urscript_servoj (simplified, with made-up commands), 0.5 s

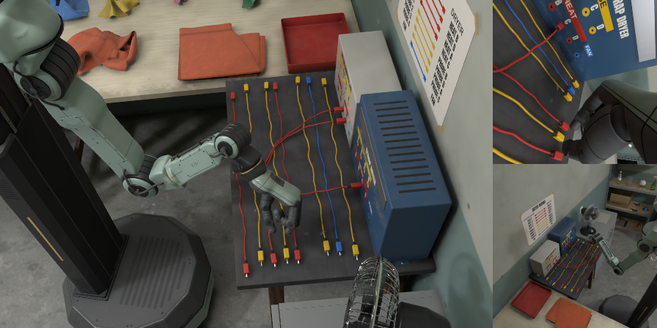R joints 2 14 120 -23 -92 -23, 607 -120 71, -1 -52 -85, 100 1 -1, 8, tips 19 37 149, 21 76 150, 8 53 89, -14 48 80. Torso joints 592. Base. Camera 713 -761 1222, -16 58 -80, 98 17 -7
servoj([0.0431, 0.2363, 2.0947, -0.3992, -1.5984, -0.4055])
rq_move(236)
set_thumb([0.019, 0.037, 0.149])
set_index([0.021, 0.076, 0.150])
set_middle([0.008, 0.053, 0.089])
set_ring([-0.014, 0.048, 0.080])
set_torso([0.592])
set_base([0.000, 0.000, 0.0000])

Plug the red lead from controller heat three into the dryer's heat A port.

servoj([0.1297, 0.0655, 2.1493, -0.3313, -1.2868, -0.7383])
rq_move(235)
set_thumb([0.019, 0.036, 0.148])
set_index([0.020, 0.076, 0.150])
set_middle([0.007, 0.053, 0.089])
set_base([0.000, 0.000, 0.0004])
